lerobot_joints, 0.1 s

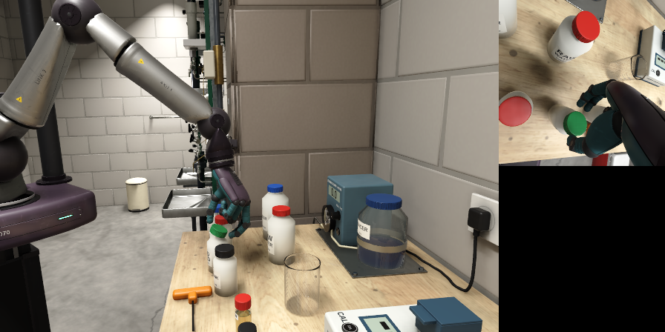R joints -43 37 2 93 -20 43 35, 425 326 115, -33 -28 -90, 87 29 -41, 49, tips 15 16 125, 24 80 125, 6 80 125, -10 40 65, -21 39 59. Torso joints 779. Camera 956 -213 406, -62 76 -20, 77 63 -2
{"j1.pos": -43.3, "j2.pos": 36.6, "j3.pos": 1.9, "j4.pos": 93.2, "j5.pos": -20.2, "j6.pos": 43.5, "j7.pos": 35.5, "grip.pos": 51, "thumb_x.pos": 15.0, "thumb_y.pos": 16.3, "thumb_z.pos": 124.5, "index_x.pos": 23.6, "index_y.pos": 79.7, "index_z.pos": 125.4, "middle_x.pos": 6.0, "middle_y.pos": 80.1, "middle_z.pos": 125.2, "ring_x.pos": -9.9, "ring_y.pos": 40.0, "ring_z.pos": 65.1, "little_x.pos": -21.0, "little_y.pos": 39.1, "little_z.pos": 58.9, "t1.pos": 778.5}

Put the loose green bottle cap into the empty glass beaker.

{"j1.pos": -43.7, "j2.pos": 36.8, "j3.pos": 1.4, "j4.pos": 94.8, "j5.pos": -20.8, "j6.pos": 41.5, "j7.pos": 36.5, "grip.pos": 51, "thumb_x.pos": 15.0, "thumb_y.pos": 14.5, "thumb_z.pos": 124.6, "index_x.pos": 23.6, "index_y.pos": 78.7, "index_z.pos": 125.5, "middle_x.pos": 6.0, "middle_y.pos": 79.0, "middle_z.pos": 125.2, "ring_x.pos": -10.0, "ring_y.pos": 40.0, "ring_z.pos": 65.3, "little_x.pos": -21.1, "little_y.pos": 39.3, "little_z.pos": 59.7, "t1.pos": 778.6}
